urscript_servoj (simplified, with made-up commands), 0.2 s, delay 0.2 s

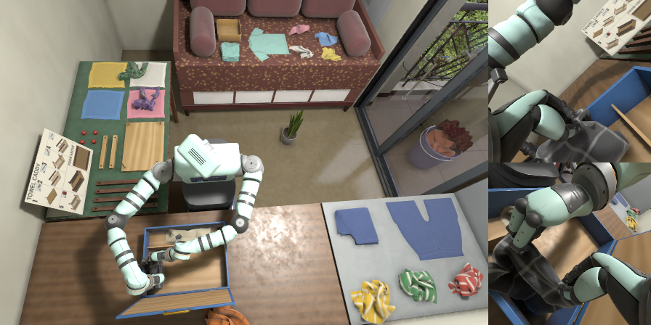R joints 89 64 -66 73 142 -103 -35, 586 -280 140, 0 -30 -95, -10 95 -30, 0, tips 14 31 104, 17 44 106, 4 43 105. L joints 101 6 -74 62 109 -39 -5, 486 -286 140, 0 -31 -95, -10 95 -31, 0, tips 13 -32 104, 18 -44 104, 3 -44 105. Torso joints 161. Base. Camera 704 -2 1580, -44 13 -89, 11 99 9
right: servoj([1.5484, 1.1168, -1.1567, 1.2671, 2.4867, -1.8048, -0.6162])
right: rq_move(255)
right: set_thumb([0.014, 0.031, 0.104])
right: set_index([0.017, 0.044, 0.106])
right: set_middle([0.004, 0.043, 0.105])
left: servoj([1.7707, 0.1079, -1.2858, 1.0822, 1.9048, -0.6876, -0.0926])
left: rq_move(255)
left: set_thumb([0.013, -0.032, 0.104])
left: set_index([0.018, -0.044, 0.104])
left: set_middle([0.003, -0.044, 0.105])
set_torso([0.161])
set_base([0.000, 0.000, 0.0000])

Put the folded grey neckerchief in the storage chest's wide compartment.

right: servoj([1.5074, 1.0463, -1.1586, 1.2912, 2.3954, -1.7110, -0.6008])
right: rq_move(253)
right: set_thumb([0.015, 0.046, 0.098])
right: set_index([0.016, 0.032, 0.101])
right: set_middle([0.004, 0.039, 0.103])
left: servoj([1.6869, 0.2012, -1.3205, 1.2120, 1.8350, -0.6385, -0.0860])
left: rq_move(254)
left: set_thumb([0.014, -0.045, 0.098])
left: set_index([0.017, -0.037, 0.101])
left: set_middle([0.004, -0.039, 0.103])
set_base([0.000, 0.000, -0.0001])
